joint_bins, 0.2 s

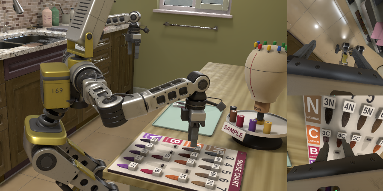R joints 92 94 -74 93 -89 108 16, 323 -546 63, 0 0 -100, -30 -96 0, 39. L joints 148 57 -128 93 119 -102 29, 405 343 180, 0 0 -100, 0 -100 0, 110. Torso joints 223. Base. Camera -238 -1503 568, 35 89 -31, 94 -35 5

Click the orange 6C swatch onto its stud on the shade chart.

125 109 132 144 133 128 101 91 128 128 128 128 128 128 128 255 128 128 128 128
